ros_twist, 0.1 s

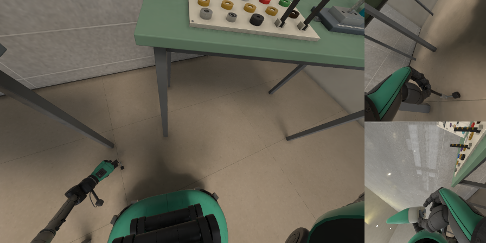R 304 -329 920, -34 75 57, 92 38 4, 17, tips 15 24 124, 15 70 126, 7 43 74, -10 40 66, -22 39 59. L 429 300 137, 39 3 -92, -57 80 -21, 0, tips 16 -41 124, 24 -53 125, 6 -55 125, -10 -43 56, -22 -42 51. Base. Head -12 34. Camera 297 -18 962, 41 -17 -90, -17 -98 10

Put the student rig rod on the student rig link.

right_twist: {linear: {x: 0.000, y: 0.000, z: 0.000}, angular: {x: 0.00, y: 0.00, z: 0.00}}
right_gripper: {position: 0.017}
right_thumb: {thumb_x: 0.000, thumb_y: 0.000, thumb_z: 0.000}
right_index: {index_x: 0.000, index_y: 0.000, index_z: 0.000}
right_middle: {middle_x: 0.000, middle_y: 0.000, middle_z: 0.000}
right_ring: {ring_x: 0.000, ring_y: 0.000, ring_z: 0.000}
right_little: {little_x: 0.000, little_y: 0.000, little_z: 0.000}
left_twist: {linear: {x: 0.000, y: 0.000, z: 0.000}, angular: {x: 0.00, y: 0.00, z: 0.00}}
left_gripper: {position: 0.000}
left_thumb: {thumb_x: 0.000, thumb_y: 0.000, thumb_z: 0.000}
left_index: {index_x: 0.000, index_y: 0.000, index_z: 0.000}
left_middle: {middle_x: 0.000, middle_y: 0.000, middle_z: 0.000}
left_ring: {ring_x: 0.000, ring_y: 0.000, ring_z: 0.000}
left_little: {little_x: 0.000, little_y: 0.000, little_z: 0.000}
cmd_vel: {linear: {x: 0.000, y: 0.000}, angular: {z: 0.00}}
head: {pan: 0.00, tilt: 0.00}
